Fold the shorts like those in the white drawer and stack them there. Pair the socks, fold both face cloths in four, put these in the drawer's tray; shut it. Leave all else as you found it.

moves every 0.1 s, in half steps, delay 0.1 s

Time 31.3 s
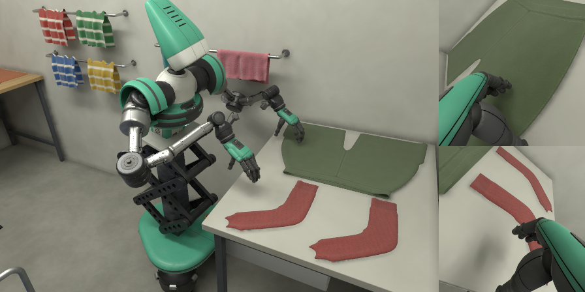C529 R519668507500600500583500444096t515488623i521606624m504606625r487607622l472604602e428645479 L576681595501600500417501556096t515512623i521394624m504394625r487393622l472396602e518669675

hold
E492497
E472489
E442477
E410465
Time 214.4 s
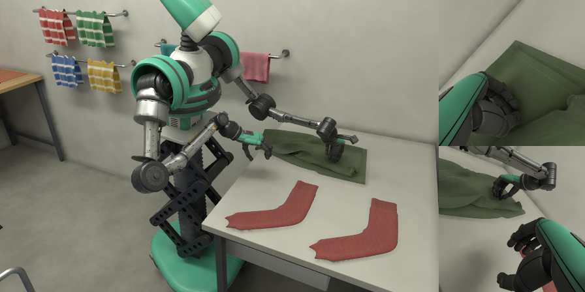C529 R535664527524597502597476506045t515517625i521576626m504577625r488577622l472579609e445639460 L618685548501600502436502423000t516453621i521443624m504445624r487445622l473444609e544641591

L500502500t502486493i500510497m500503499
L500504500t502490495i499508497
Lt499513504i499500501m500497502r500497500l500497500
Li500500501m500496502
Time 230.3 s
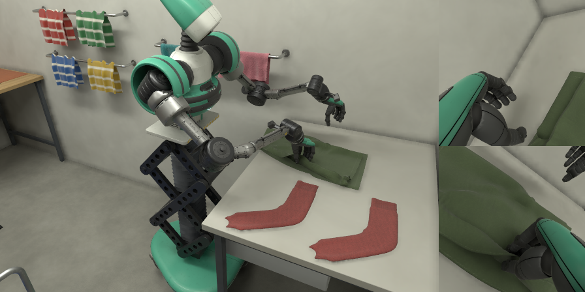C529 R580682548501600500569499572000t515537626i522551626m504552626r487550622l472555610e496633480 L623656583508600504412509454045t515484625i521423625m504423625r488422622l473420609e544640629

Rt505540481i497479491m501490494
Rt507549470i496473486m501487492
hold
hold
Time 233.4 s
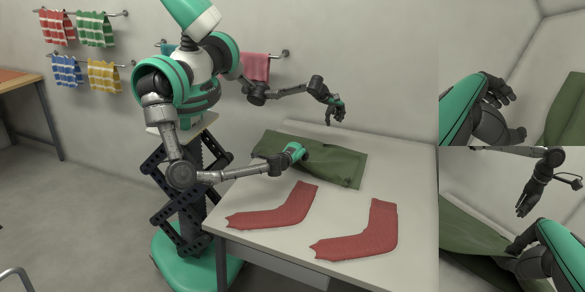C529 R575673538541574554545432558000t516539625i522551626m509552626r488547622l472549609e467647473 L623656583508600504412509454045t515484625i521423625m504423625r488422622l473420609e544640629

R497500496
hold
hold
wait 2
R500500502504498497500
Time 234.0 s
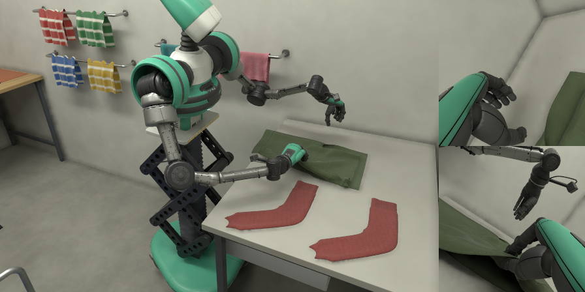C529 R574673537543571556543430556000t516539625i522551626m509552626r488547622l472549609e465649475 L623656583508600504412509454045t515484625i521423625m504423625r488422622l473420609e544640629

R503500506508498497500
R503502508509498494500
R506502509509498492500
R504502511511496492500
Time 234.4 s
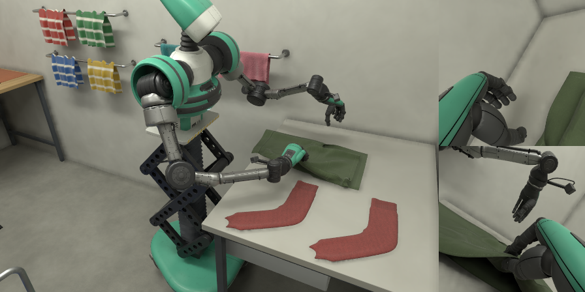C529 R575673538544567559540426554000t516539625i522551626m509552626r488547622l472549609e465650478 L623656583508600504412509454045t515484625i521423625m504423625r488422622l473420609e544640629

R504502511511496492500
R506502509511498492500
R506502509511498494500
R503504508509498494500
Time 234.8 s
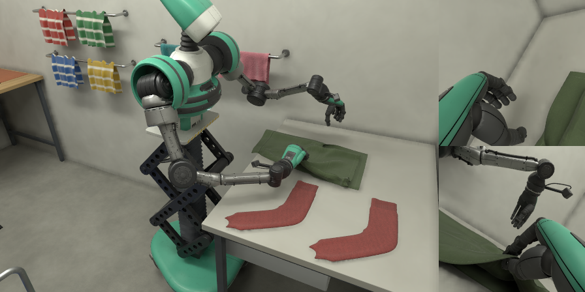C529 R576673541547560565534420549000t516539625i522551626m509552626r488547622l472549609e466652484 L623656583508600504412509454045t515484625i521423625m504423625r488422622l473420609e544640629

R503508508507498495500
R503512508506498497500
R503514508504496497500
R503518506504496497500
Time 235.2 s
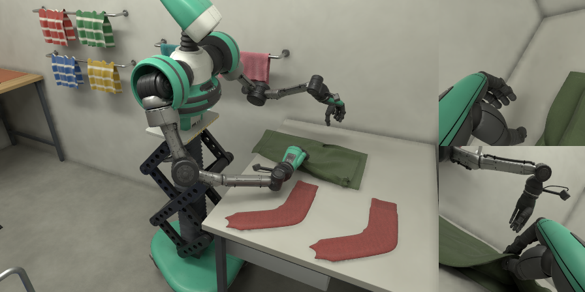C529 R577674542548554569531416544000t516539625i522551626m509552626r488547622l472549609e468653489 L623656583508600504412509454045t515484625i521423625m504423625r488422622l473420609e544640629

R503520506506498497500
R501518506506498497500
R501512504
R500506502
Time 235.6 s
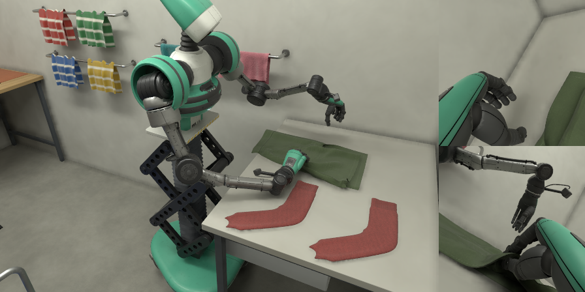C529 R578678543547550572528414542000t516539625i522551626m509552626r488547622l472549609e471653492 L623656583508600504412509454045t515484625i521423625m504423625r488422622l473420609e544640629

hold
hold
R500500500
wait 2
R497498496498502502500
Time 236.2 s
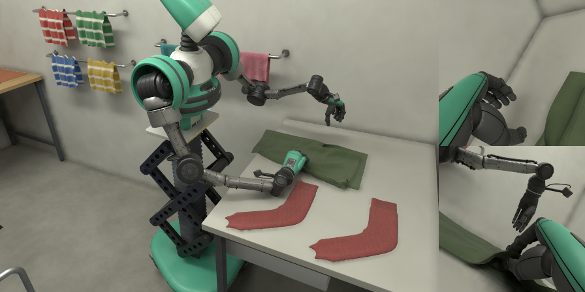C529 R578679544547550572528413542000t516539625i522551626m509552626r488547622l472549609e472653493 L623656583508600504412509454045t515484625i521423625m504423625r488422622l473420609e544640629

R497498492494502503500
R494498491489502506500
R494496487485504509500
R493494485486506511500
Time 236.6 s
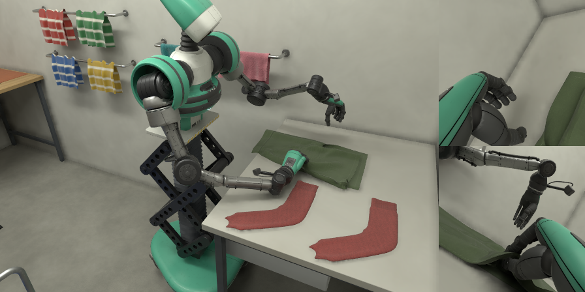C529 R577679542546557568532418547000t516539625i522551626m509552626r488547622l472549609e469653489 L623656583508600504412509454045t515484625i521423625m504423625r488422622l473420609e544640629

R491494485488506510500e483490462
R493494485487504508500
R494494487487504508500
R494496489489504508500
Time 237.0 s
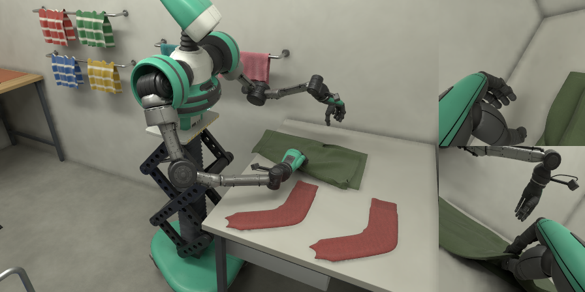C529 R575678539544566561539425553000t516539625i522551626m509552626r488547622l472549609e466651483 L623656583508600504412509454045t515484625i521423625m504423625r488422622l473420609e544640629

R494496491491504506500
hold
hold
hold
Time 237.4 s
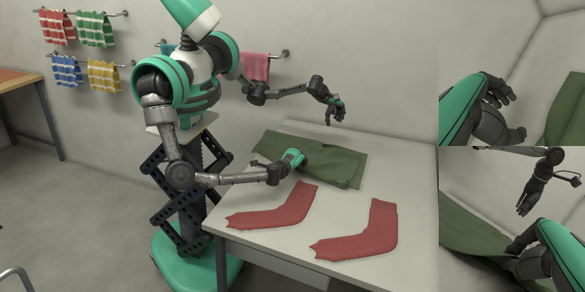C529 R574678537543571556543429556000t516539625i522551626m509552626r488547622l472549609e465650478 L623656583508600504412509454045t515484625i521423625m504423625r488422622l473420609e544640629

hold
Rt505543475i497476488m496488494r500502500l500501501
Rt502525488i498490495m496496496r499508500l498507501
Rt500501497i499507500m498507499r500513500l500513501
Rt500491499i500511499m500511500r500514500l501513500
Rt501488500i501512499m500511501
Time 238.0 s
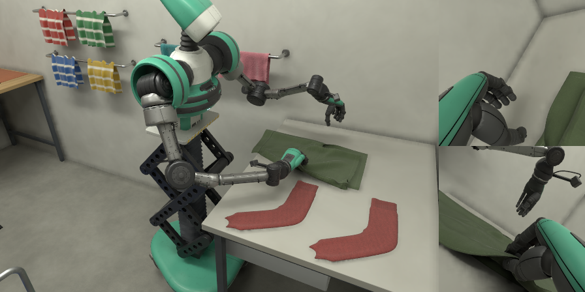C529 R574678537543570556543429556000t515540623i521555626m504556624r487557622l471559610e465650478 L623656583508600504412509454045t515484625i521423625m504423625r488422622l473420609e544640629

Rr500505500l501505499
Rt500496500i500502500m500502500
Rm500499500
Rt500501500
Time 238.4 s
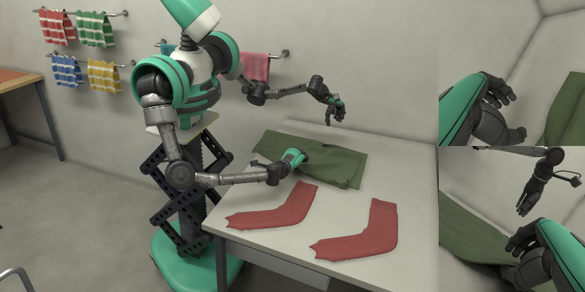C529 R574678537543570556543429556020t515529624i521565625m504565625r487564622l473566609e465650478 L623656583508600504412509454045t515484625i521423625m504423625r488422622l473420609e544640629

hold
hold
R493498493498500500500
R485498484496500503500m500501500r500501500l500501500
R481496475496500503500t500499500
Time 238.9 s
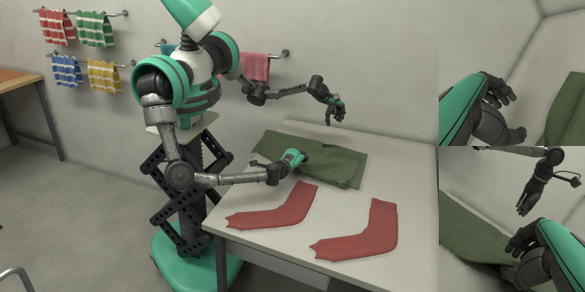C529 R573678536543571556543430557018t515530624i521564625m504563625r487564622l473566609e464650478 L623656583508600504412509454045t515484625i521423625m504423625r488422622l473420609e544640629

R481496471496500503500t500498500i500501500m500502500r500502500l500502500
R483492471493500505500m500501500r500501500
R485490474489500508500t500497500i500504500m500503500r500503500l500503500
R491486475486502511500e502470453
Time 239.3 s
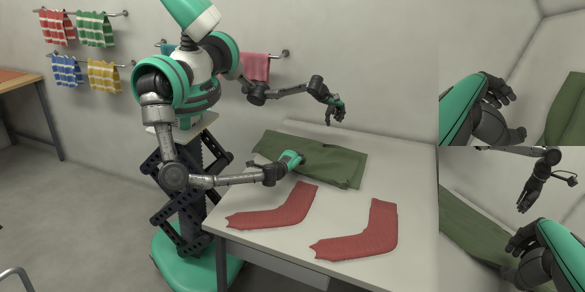C529 R569677530540575552546434560022t515528624i521565625m504565625r487566622l473568609e461648473 L623656583508600504412509454045t515484625i521423625m504423625r488422622l473420609e544640629

R498484476484504515500t500497500i500503500m500503500r500503500l500503500e511460449
R502478477483502517500t500496500i500503500m500503500r500503500l500504500
R506474477480502516500i500503500m500503500r500503500
R512472476478504516500t500496500i500504500m500504500r500504500l500504500
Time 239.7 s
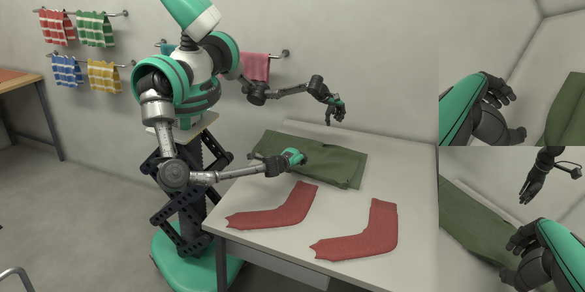C529 R569674525533585542553447566030t515524624i521569625m504569625r487570622l473572609e463640463 L623656583508600504412509454045t515484625i521423625m504423625r488422622l473420609e544640629

R516468475478504516500
R520464476481504518500t500495500i500505500m500505500r500505500l500504500
R522464478481504518500t500497500i500503500m500503500r500503500
R523468484484504513500t500496500i500504500m500504500r500504500l500504500
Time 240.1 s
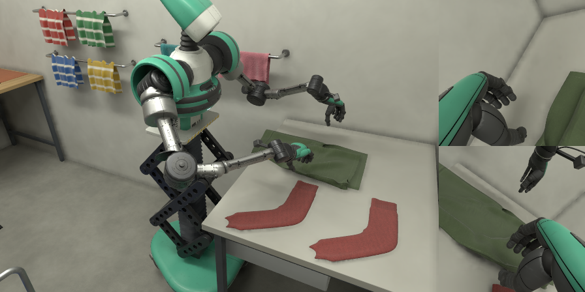C529 R572668519522594527561465571039t515520624i521574625m504574625r487575622l473576609e469631457 L623656583508600504412509454045t515484625i521423625m504423625r488422622l473420609e544640629

R520474488487502508500
R511486492493500505500
hold
hold
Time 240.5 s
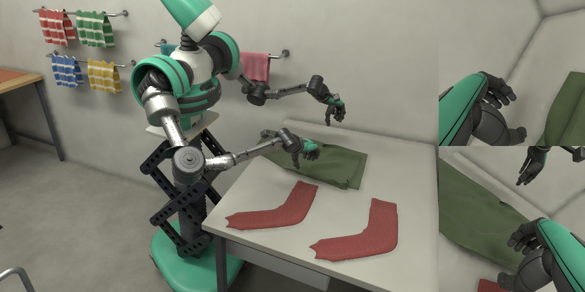C529 R575664516517597519564474573045t515517624i521577625m504577625r487577622l472579609e476627456 L623656583508600504412509454045t515484625i521423625m504423625r488422622l473420609e544640629

hold
B497499500
B490498500
B479496500
B468494500
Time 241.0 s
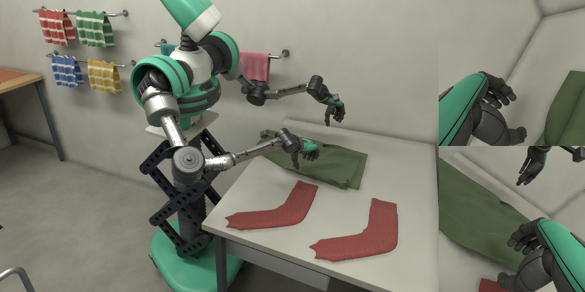C529 R574664517517597519564474573045t515517624i521577625m504577625r487577622l472579609e474627456 L622657583507600504412508454045t515484625i521423625m504423625r488422622l473420609e542640630

B458491501
B449489501
B442488501
B438488500
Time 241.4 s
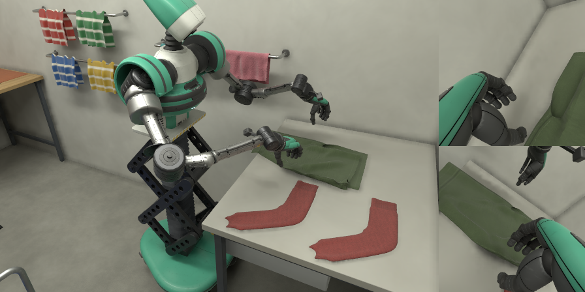C529 R557664522517597519563474573045t515517624i521577625m504577625r487577622l472579609e458627461 L605656588507600504412508453045t515484625i521423625m504423625r488422622l473420609e525640634

B435487500
L498498502 B434486501
B435486501
B438487501
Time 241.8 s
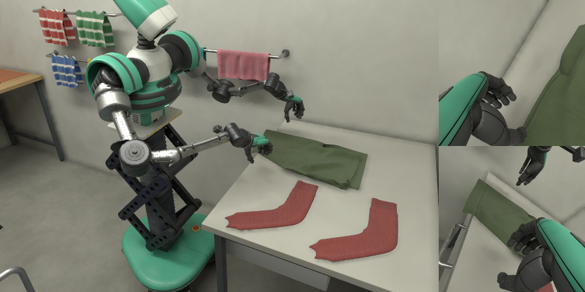C529 R530664530517597519563474573045t515517624i521577625m504577625r487577622l472579609e431627468 L578656596507600504412509453045t515484625i521423625m504423625r488422622l473420609e498640642

B443489500
B450490500
B458492500
B467493501
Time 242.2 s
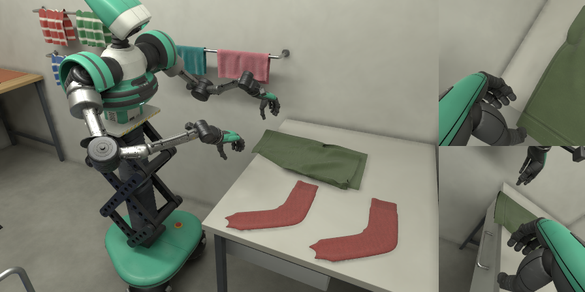C529 R503663537517597519563474573045t515517624i521577625m504577625r487577622l472579609e403627476 L550655604508600504412509453045t515484625i521423625m504423625r488422622l473420609e469640650

B478495501
B489498500
hold
hold
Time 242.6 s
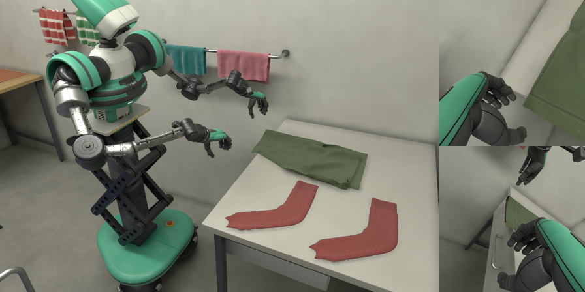C529 R494663539518597519563474573045t515517624i521577625m504577625r487577622l472579609e397627478 L542655606508600504412509453045t515484625i521423625m504423625r488422622l473420609e463640652

hold
hold
hold
hold
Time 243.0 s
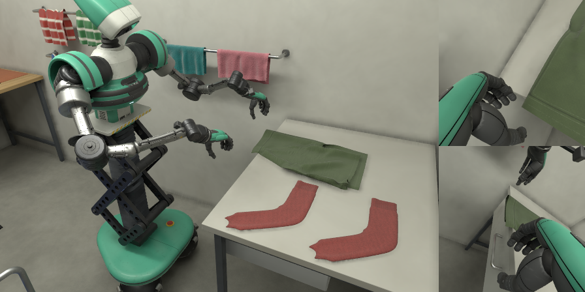C529 R496664539517597519563474573045t515517624i521577625m504577625r487577622l472579609e397627478 L544656606507600504412509453045t515484625i521423625m504423625r488422622l473420609e464640652

hold
hold
L496502501501504496500
L490504502500510490500
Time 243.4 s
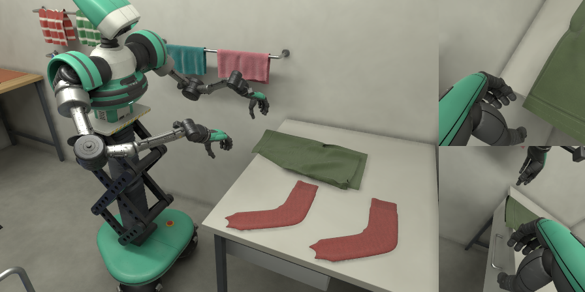C529 R495664539517597519563474573045t515517624i521577625m504577625r487577622l472579609e397627478 L543656606507600504412509453045t515484625i521423625m504423625r488422622l473420609e464640652

L484508503501516484500
L482510503503520481500
L480514501503522481500
L482516501502522479500
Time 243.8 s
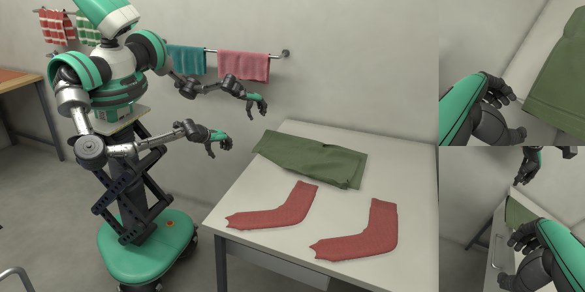C529 R495663539517597519563474573045t515517624i521577625m504577625r487577622l472579609e397627478 L540658607520598505409521465045t515484625i521423625m504423625r488422622l473420609e456641662

L484516501502522479500
L484516501501522480500
L484518501501520480500
L486518500502520479500
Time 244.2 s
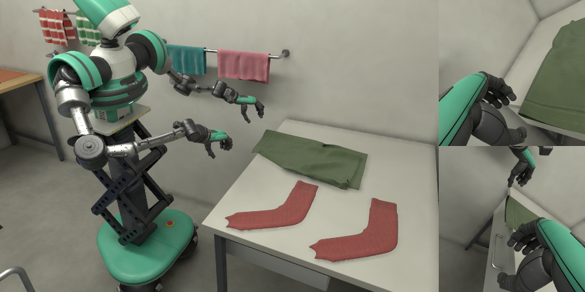C529 R495663539517597519563474573045t515517624i521577625m504577625r487577622l472579609e397627478 L538661607534594502408534479045t515484625i521423625m504423625r488422622l473420609e450639670

L488518500502522479500
L490520502502522479500
L490520502501520480500
L490520502501520480500
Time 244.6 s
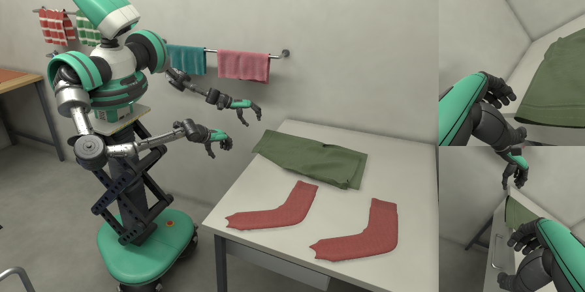C529 R495663539517597519563474573045t515517624i521577625m504577625r487577622l472579609e397627478 L536665606550587497413550496045t515484625i521423625m504423625r488422622l473420609e442635679

L492522499502522479500
L494522499502522479500t500499500r500501500l499501500
L494522499502522479500e478494514
L496522499501520480500e477500508
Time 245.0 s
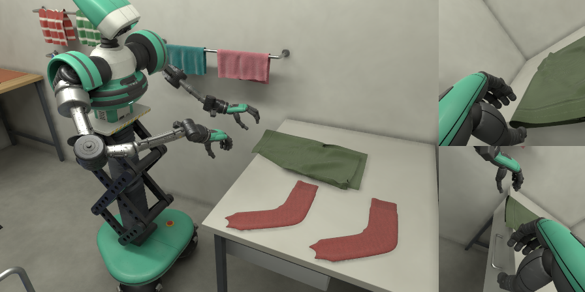C529 R495663539517597519563474573045t515517624i521577625m504577625r487577622l472579609e397627478 L535668606560579491421561508045t515483625i521423625m504423625r488422622l473420609e438634683

L498522498496520478500i500501500m500501500e469510499
L498524500492520477500t500499500m500500501e464520492
L498526500492520477500m500501500
L498530498492518477500r500501500l500501500
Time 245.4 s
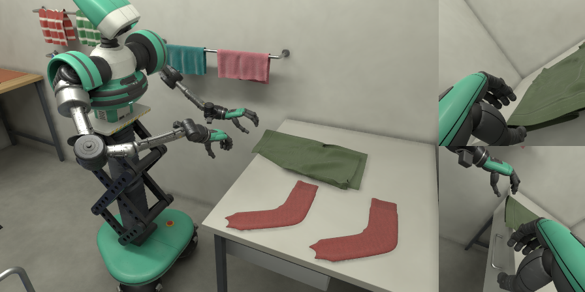C529 R495663539517597519563474573045t515517624i521577625m504577625r487577622l472579609e397627478 L534673606570569479434573518044t515483625i521424625m504424625r488423622l472421609e432635683

L500530498492518477500
L502530498492518479500
L502524498493516483500
L502516498494514487500
